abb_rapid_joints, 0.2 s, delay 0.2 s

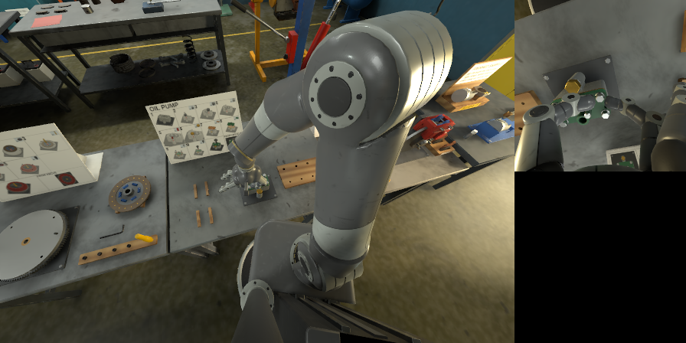R joints -27 17 17 135 -19 34 -52, 329 252 81, 0 0 -100, -9 100 0, 14, tips 0 -20 158, 30 121 160, 0 17 161, -30 121 160. Torso joints 759. Base. Head 8 60. Camera 6 166 791, 50 7 -87, 14 -99 0
MoveAbsJ [-27.2,17.0,17.0,135.2,-18.7,33.7,-51.6], vmax, fine, tool0;
g_MoveTo 14.1;
Set_thumb [0.0,-20.4,158.0];
Set_index [30.3,121.1,160.0];
Set_middle [0.0,17.0,160.6];
Set_ring [-30.3,121.5,159.7];
Set_torso [758.8];
Set_base [0.0,0.0,0.0];
Set_head [8.0,60.0];

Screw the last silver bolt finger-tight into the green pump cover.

MoveAbsJ [-27.1,17.1,17.3,135.2,-19.2,33.6,-52.9], vmax, fine, tool0;
g_MoveTo 8.2;
Set_thumb [0.0,-15.3,158.1];
Set_index [30.3,124.5,157.7];
Set_middle [0.0,12.0,160.6];
Set_ring [-30.3,124.6,157.0];
Set_base [0.1,0.1,0.0];
Set_head [8.0,59.9];
